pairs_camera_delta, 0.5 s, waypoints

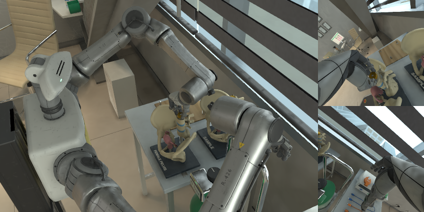R 262 137 832, 6 77 64, 93 -28 25, 104, tips 9 -10 133, 25 112 135, 7 113 135, -11 113 131. L 89 33 1316, 4 74 67, 48 58 -66, 18, tips 16 -32 134, 26 -66 135, 7 -67 134, -11 -47 60. Base. Camera 1117, -7 -77 -64

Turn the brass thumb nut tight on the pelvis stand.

R: position x=+0 y=-1 z=+1 | L: position x=-1 y=+0 z=+0 rotation rx=+3.3 ry=+40.6 rz=+33.2 grip=-16 thumb thumb_x=+0 thumb_y=-31 thumb_z=-12 index index_x=-3 index_y=+17 index_z=-6 middle middle_x=+0 middle_y=+10 middle_z=-4 ring ring_x=+0 ring_y=+0 ring_z=+0 | base forward=+0 left=+0 turn_left=+0.0
